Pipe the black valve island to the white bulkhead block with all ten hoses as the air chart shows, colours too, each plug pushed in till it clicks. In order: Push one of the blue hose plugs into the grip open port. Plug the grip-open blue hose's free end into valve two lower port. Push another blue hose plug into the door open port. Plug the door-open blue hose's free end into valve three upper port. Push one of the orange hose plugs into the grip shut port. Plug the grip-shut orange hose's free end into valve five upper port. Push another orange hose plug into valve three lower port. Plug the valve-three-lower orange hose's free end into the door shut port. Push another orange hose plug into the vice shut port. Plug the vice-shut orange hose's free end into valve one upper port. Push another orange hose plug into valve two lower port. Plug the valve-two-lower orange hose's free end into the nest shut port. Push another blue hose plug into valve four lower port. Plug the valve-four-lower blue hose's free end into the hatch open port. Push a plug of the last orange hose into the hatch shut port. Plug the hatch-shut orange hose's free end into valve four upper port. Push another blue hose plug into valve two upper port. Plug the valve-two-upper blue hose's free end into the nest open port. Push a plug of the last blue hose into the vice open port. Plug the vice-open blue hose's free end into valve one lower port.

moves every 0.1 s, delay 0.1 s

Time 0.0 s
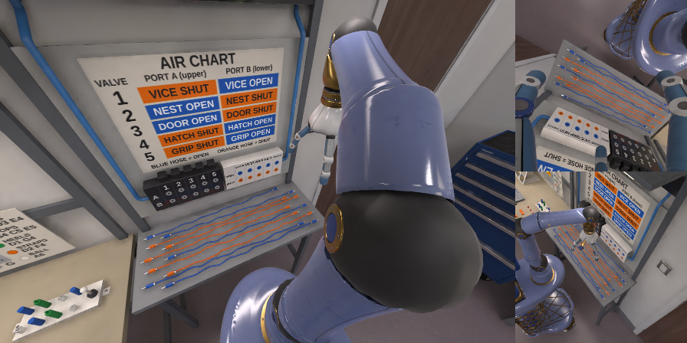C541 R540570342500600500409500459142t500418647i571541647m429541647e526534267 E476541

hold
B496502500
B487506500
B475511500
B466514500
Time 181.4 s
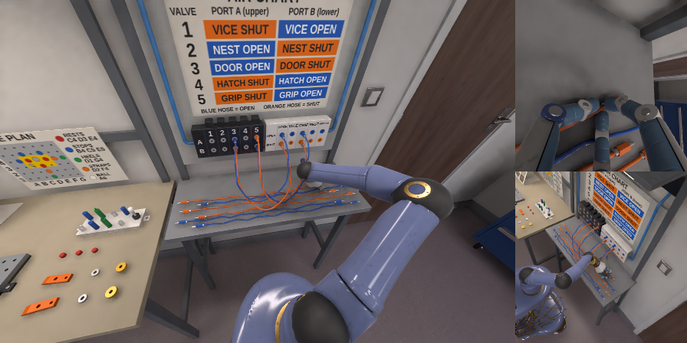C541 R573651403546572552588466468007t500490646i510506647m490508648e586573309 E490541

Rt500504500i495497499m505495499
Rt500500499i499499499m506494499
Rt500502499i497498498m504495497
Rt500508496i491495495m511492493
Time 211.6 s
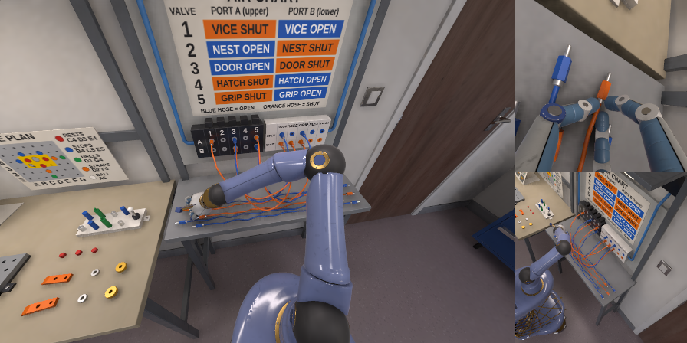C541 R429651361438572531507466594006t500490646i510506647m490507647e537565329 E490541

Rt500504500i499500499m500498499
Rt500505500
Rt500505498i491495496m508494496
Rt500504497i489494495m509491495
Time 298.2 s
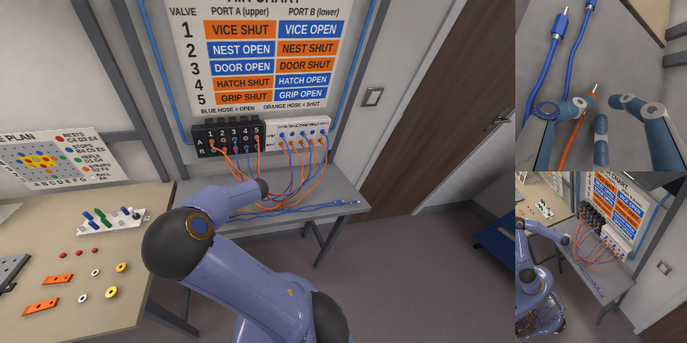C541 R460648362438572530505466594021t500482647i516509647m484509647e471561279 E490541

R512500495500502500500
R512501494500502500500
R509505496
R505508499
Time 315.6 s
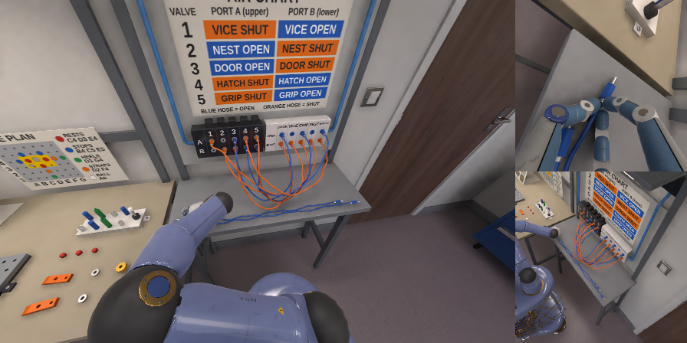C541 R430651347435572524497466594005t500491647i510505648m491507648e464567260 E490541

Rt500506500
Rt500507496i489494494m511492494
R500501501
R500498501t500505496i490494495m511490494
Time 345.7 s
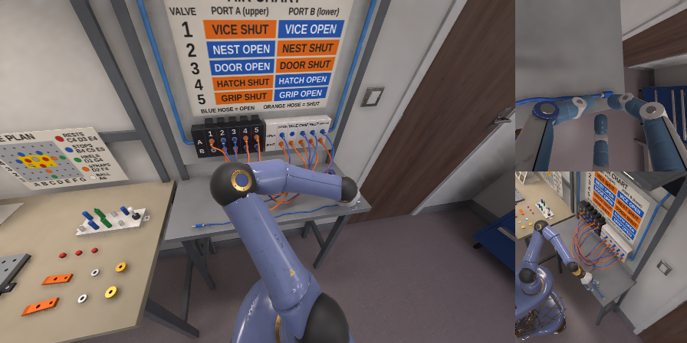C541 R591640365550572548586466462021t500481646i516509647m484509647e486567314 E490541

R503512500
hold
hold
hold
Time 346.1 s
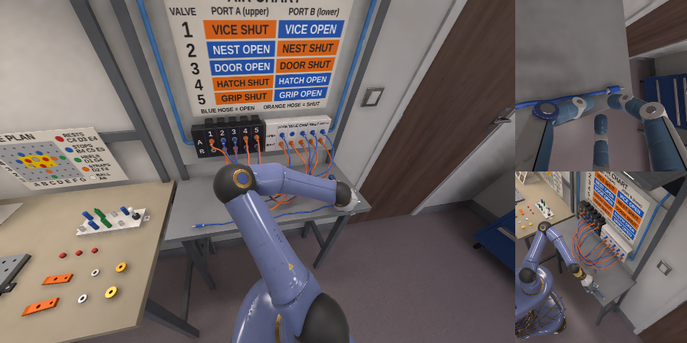C541 R592644365553572545584465458021t500481646i516509647m484509647e486569316 E490541

R505501505
R510504509
R514507513500501500500
R514508513
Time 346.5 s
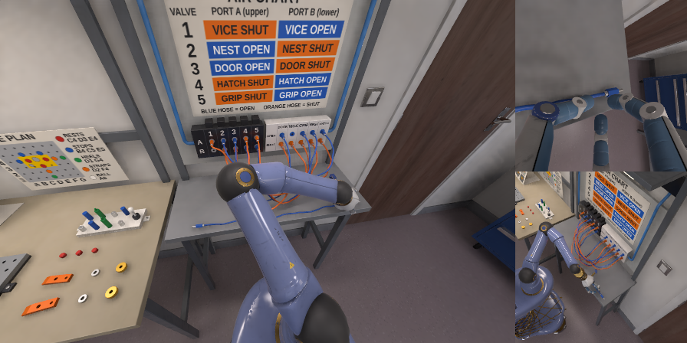C541 R596646368553572544584465457021t500481646i516509647m484509647e489570320 E490541

R511510510
R508511507
R504510503
R501508501
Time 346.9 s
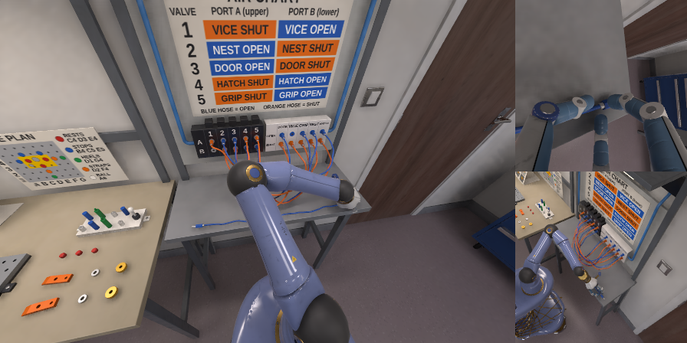C541 R599650371553572544583465457021t500481646i516509647m484509647e493574325 E490541

hold
R500503500t500499501
Rt500498502
R500502500t500497502
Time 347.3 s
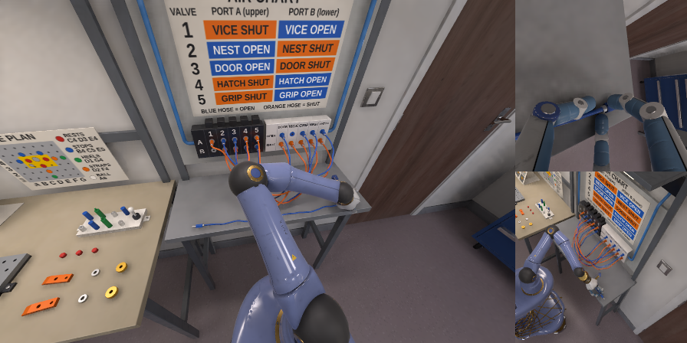C541 R599651371553572545583465457019t500484646i516509647m485510646e493575326 E490541

Rt500499502i497499500m501498501
Rt500503501i495498500m503497500
Ri495497500m504497500
Rt500504501i495497500m504497500
Rt500503501i495497500m504497500
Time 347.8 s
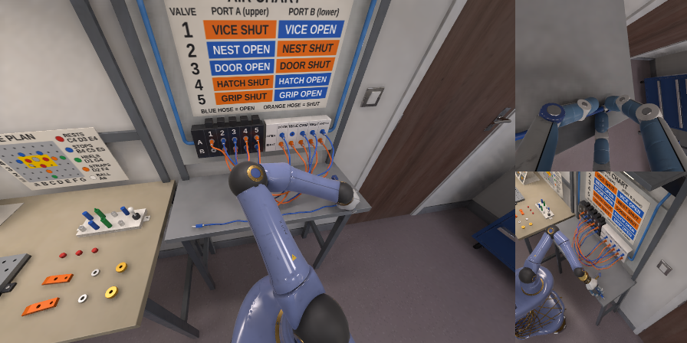C541 R599651371553572545583465457009t500489646i511506647m489508647e493575326 E490541

Rt500504501i495497500m504497500
Rt500505500i495497499m505496499
Rt500506500i499499499m505495499
Rt500502499m506494498
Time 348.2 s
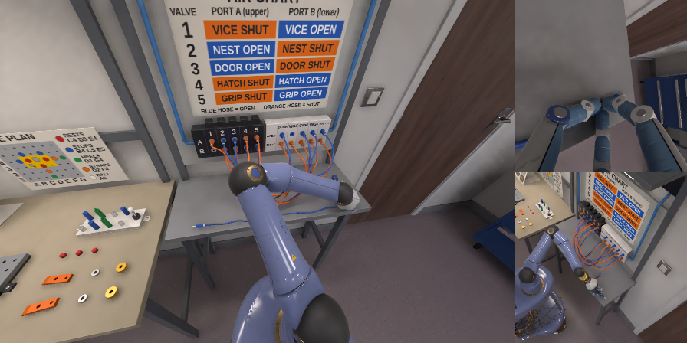C541 R599651371553572545583465457005t500492648i509505648m490508648e492575326 E490541

Rt500503498i496498498m503496498
Rt500509495i489494494m511491493
Rt500510495i488493494m511491492
R500500500t500508497i492495496m509493495
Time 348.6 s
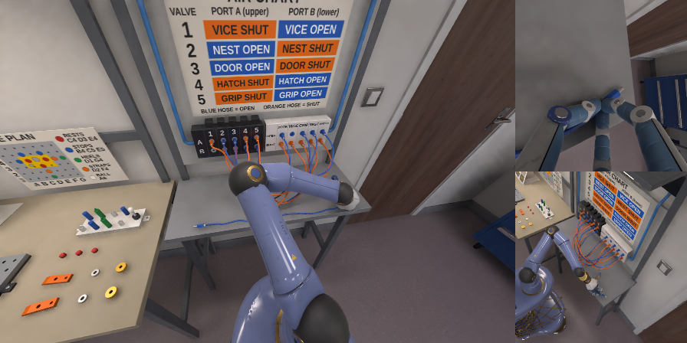C541 R599651371553572545583465457001t500492647i507504647m492507648e492575326 E490541

R500497500
R500493500
R499486499t500508496
R497483497i492495496m509492494
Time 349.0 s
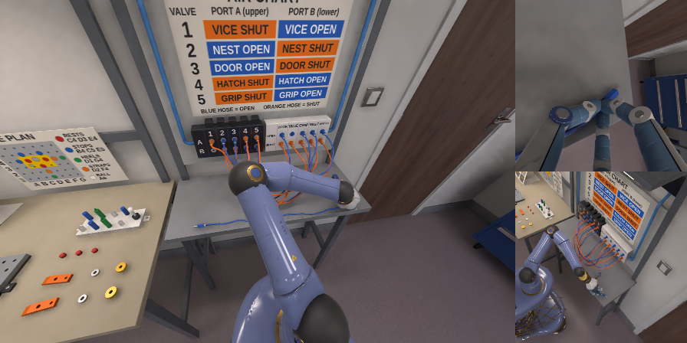C541 R599648371553572544583465457001t500493648i505503646m492507648e492573324 E490541

R498488498t500509495i491495495m510491493
Rt500510495i490494494m512491492
Rt500511495i491494494m513490492
Rt500511494i490493493m514490491
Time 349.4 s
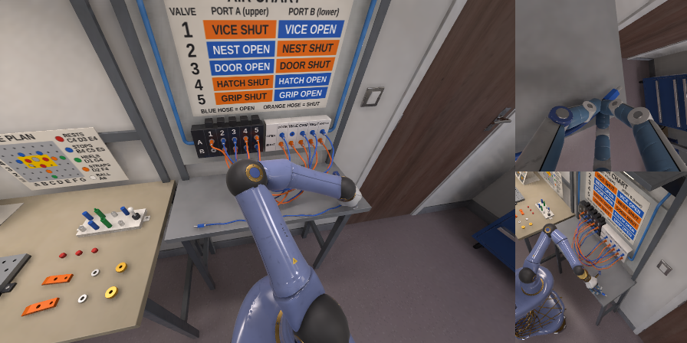C541 R598645371553572544583465457000t500493647i504503646m492507648e492570322 E490541

Rt500512494i503501501m514489491
hold
hold
hold
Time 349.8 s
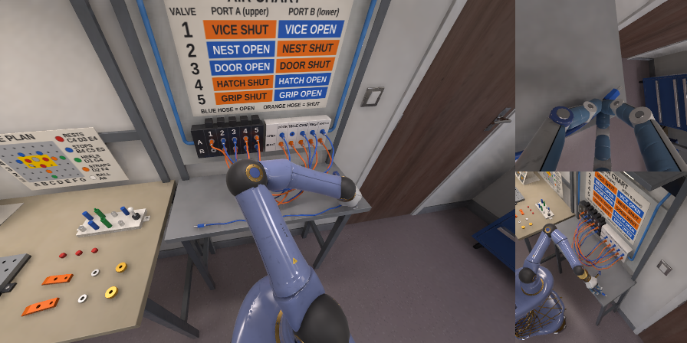C541 R598645371553572544583465457000t500494647i505504646m492508648e492570322 E490541

Ri503500501
Ri504499501
Ri505499501
Ri501499500
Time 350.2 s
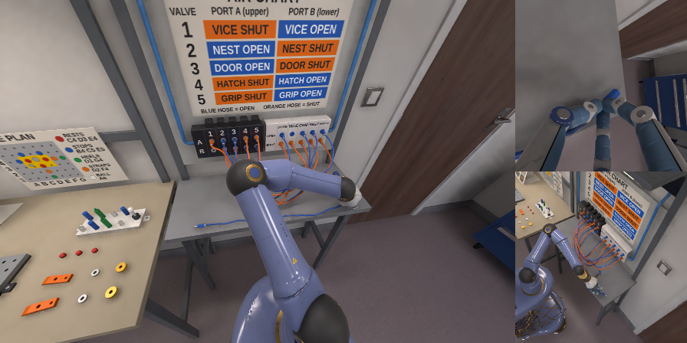C541 R598645371553572544583465457002t500494647i509505648m492508648e492571322 E490541

Ri499499499
Ri498499499
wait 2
R496492497501496500500
R492483494501492500500
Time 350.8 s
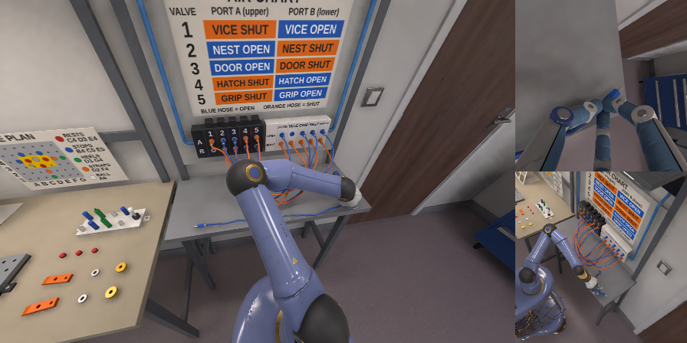C541 R598645370553572545584465458002t500494647i508505647m492508648e492570321 E490541

R487472493500488500500
R482465495500486500500
R477459496501485500500e493477466
R475457498501484500500e491481466
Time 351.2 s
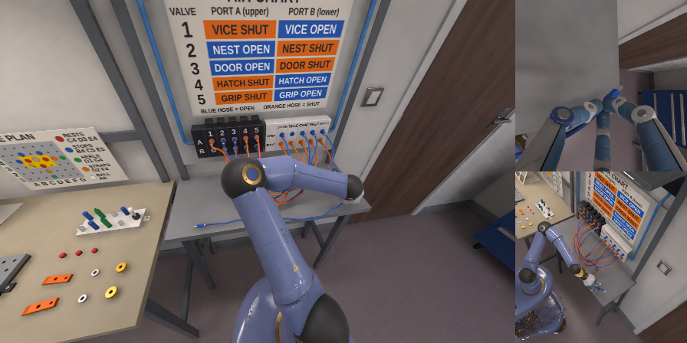C541 R592633368544572554590465472002t500494647i508505647m492508648e490560309 E490541

R473456501500484500500e491484468
R473456504500484500500e492487471
R471456506501484500500e494490475
R470457508501483500500e496492478
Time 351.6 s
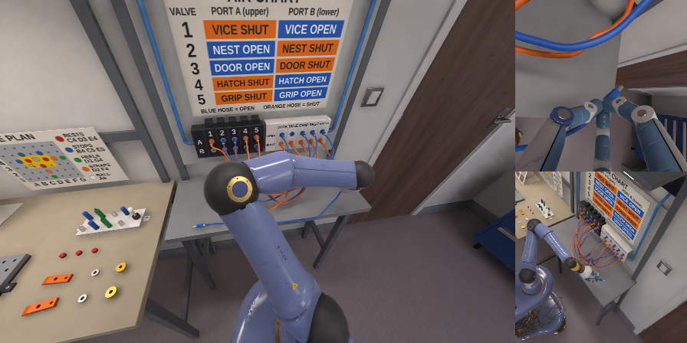C541 R580614369531571563593465493001t500494647i508505647m492507648e486555297 E490541

R469458511501483500500e499492481
R469460514500483500500e502492484
R467463517501482500500e505491487
R465467520501482500500e507491489
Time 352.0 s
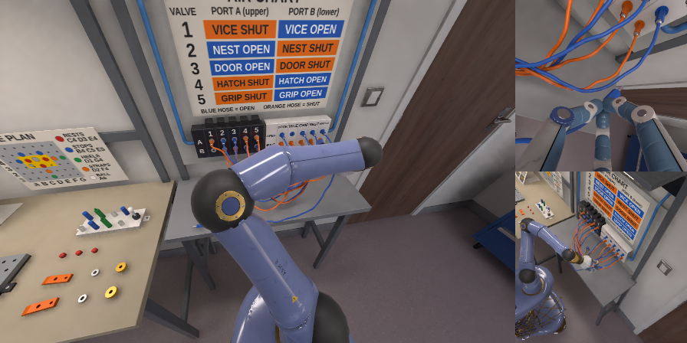C541 R566597374516571569592465515001t500494647i508505647m492507648e486552290 E490541

R463472525501481500500e510491492
R462479530501481501500e513491496
R463489534501482501500e515492501
R465497536501483500500e515493506
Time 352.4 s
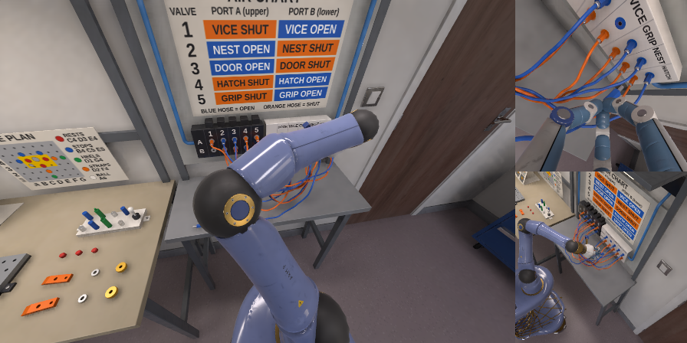C541 R550587384497570571585464538001t500494647i508505647m492507648e490549289 E490541

R471505533502486500500e514496510
R478509529502489500500e511498512
R486508522501493500500e509500512
R492506517501496501500e507501510
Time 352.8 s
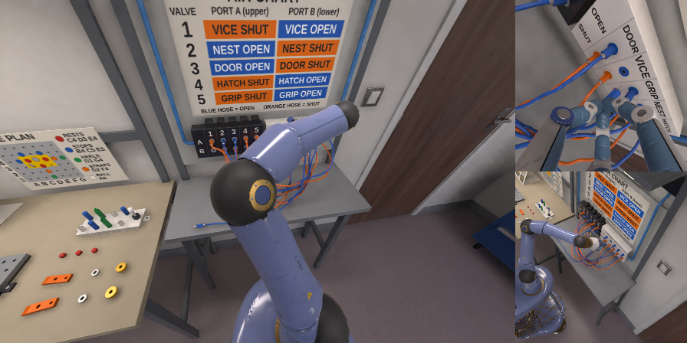C541 R539590397484570570577464553001t500494647i508505647m492507648e495548293 E490541

R497503509501498501500
hold
R500500500
R500500500
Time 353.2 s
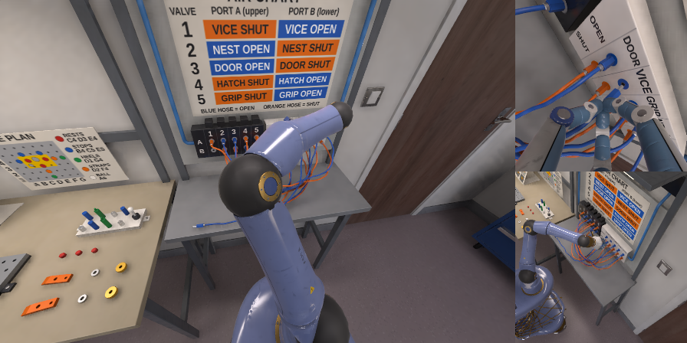C541 R538591401482569570576464555001t500494647i508505647m492507648e496548295 E490541

hold
hold
hold
R499500503
R498501505
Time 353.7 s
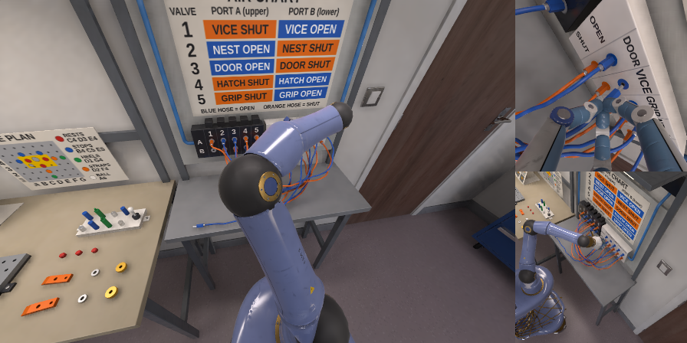C541 R537591401482569570576464555001t500494647i508505647m492507648e496548295 E490541

R499502505
R500502503
R501502503
R502502503
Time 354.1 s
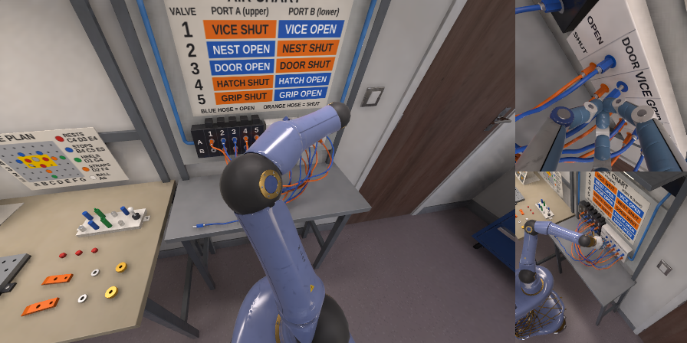C541 R537592403482569570576464555001t500494647i508505647m492507648e496549296 E490541

R501502503
R500501502
R500501502
R501500503
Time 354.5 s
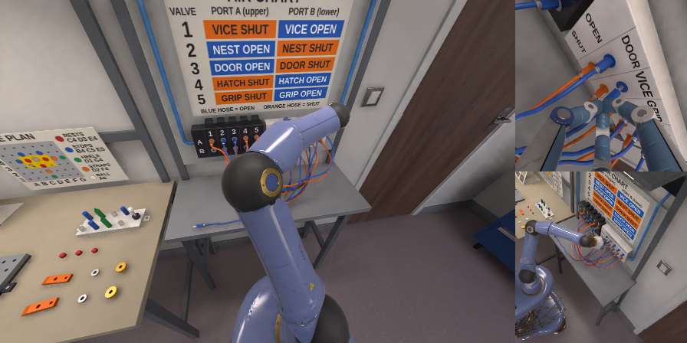C541 R538592404482569570576464555001t500494647i508505647m492507648e497549297 E490541

R500500503
R499499503
hold
hold
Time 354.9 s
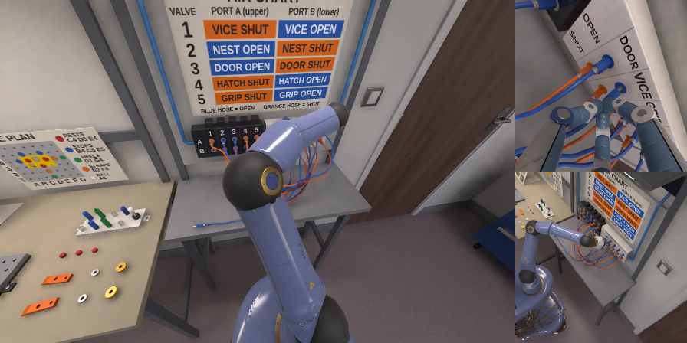C541 R537592405482569570576464555001t500494647i508505647m492507648e497549298 E490541

hold
R499500505
R499499510
R498500513
R498500513
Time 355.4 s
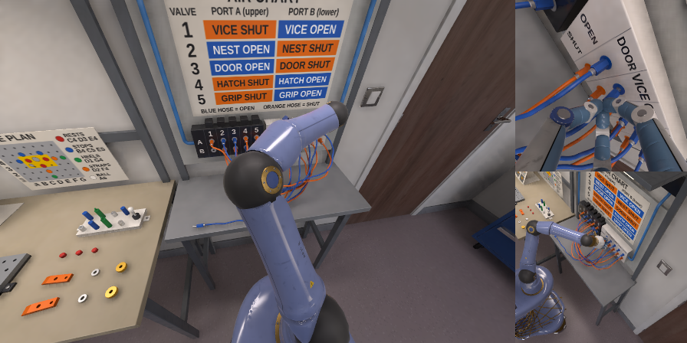C541 R537592407482569570576464555001t500494647i508505647m492507648e497550300 E490541

R496500514i499499500
R496501515
R497501513
Ri502501502
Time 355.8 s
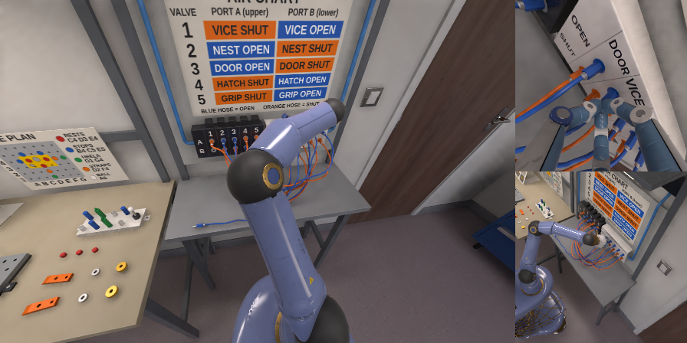C541 R537591410482569570576464555000t500493648i505503645m490504648e498551304 E490541

R497503506i504503503
R498503500i506505504
R499503497i507506504
R500502496i508506504m516493491
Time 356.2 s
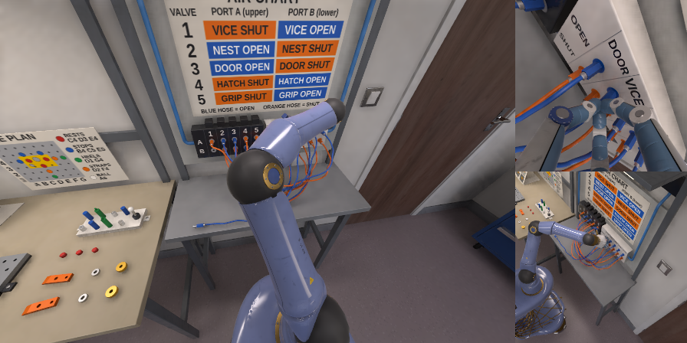C541 R537592409482569570576464555001t500493648i507504647m490504648e497550301 E490541

R500501497i507504503
Ri506502502
Ri504500501
Ri502498500
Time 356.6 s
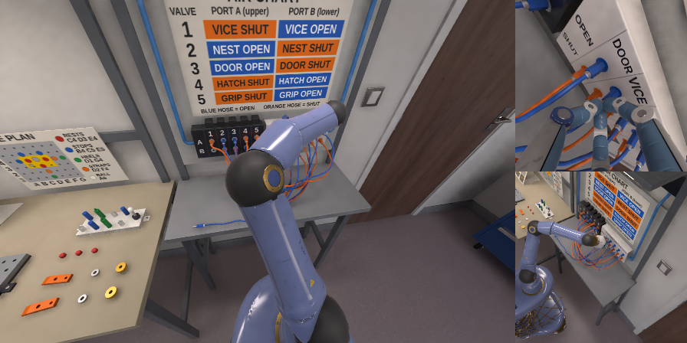C541 R537592408482569570576464555002t500494647i509506648m490505648e498550300 E490541

Rt500497499i499498499m502500499
R500500500t500490499i504501499m497503499
Rt500485498i506504499m494505498
R500499500t500486499m494504498
R500498499t500495500m495502499
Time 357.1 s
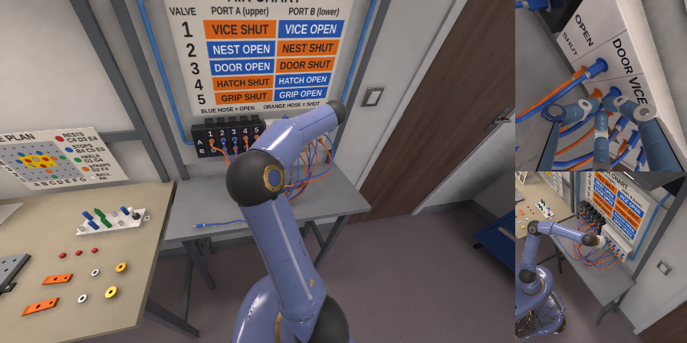C541 R537592408482569570576464555018t500480646i513508646m486509646e498550300 E490541

R501495495t500501501i502501500m499500500
R502492491t500504501m500499501
R504486485e499496490
R505482480
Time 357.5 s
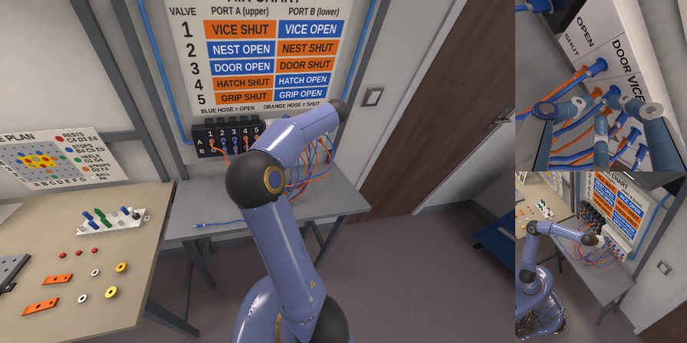C541 R538589405482569570576464555020t500482647i515509646m484509646e498548297 E490541

R505482481m501500500
R504486485
R503492492
hold
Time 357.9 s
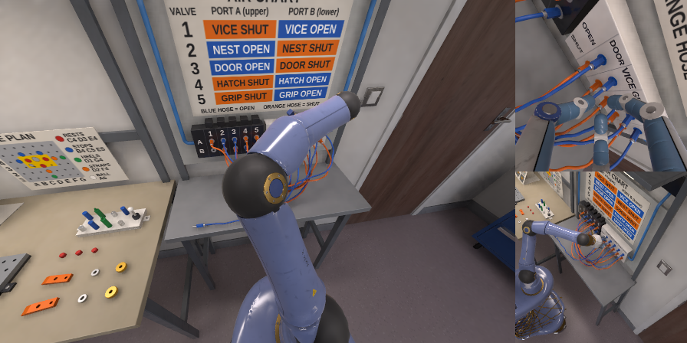C541 R539583398482569570576464555019t500483647i515509646m485509647e498546292 E490541

hold
hold
R496497490499497500500t500499500i501500500m499501500
R492495479499493500500
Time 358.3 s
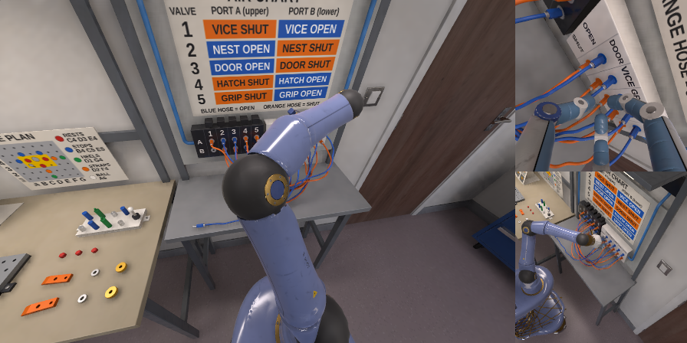C541 R540582397482569570575464555019t500483647i515509646m485509647e498546291 E490541

R483498470500490499500t500499500e494495478
R475505467500489499500e487498475
R466513465499487500500e483501474
R462518465498486500500e482504475
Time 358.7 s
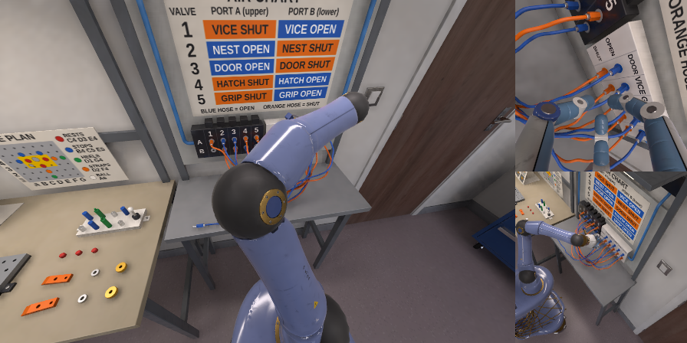C541 R529584383471569566565463566021t500482647i516509646m484510647e494545281 E490541

R460523468498486500500e481506477
R458525470499485499500e482507478
R458527472499485500500e483507479
R458529473498486500500e485507480
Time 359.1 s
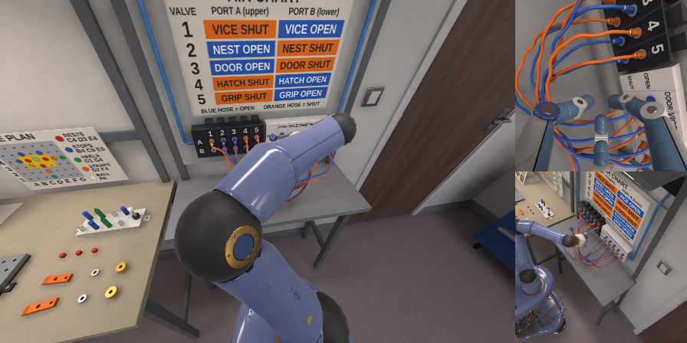C541 R514592371461570560552463577021t500481647i516509646m484510647e485548271 E490541

R458531475498486500500e487507481
R458531476499486499500e489507482
R459531478499487499500e490507483
R459532479499487500500e492507484
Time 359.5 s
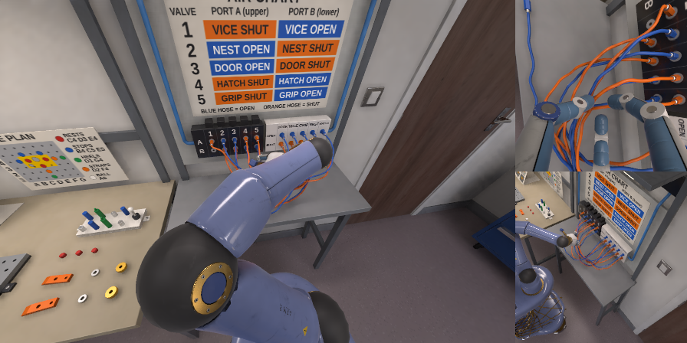C541 R497605360450571551536464586021t500481647i516509646m484510647e480551263 E490541

R459533480499487500500e493507486
R459533480499488500500e493507488
R460534480499488499500e493506490
R460535481499488500500e494506492
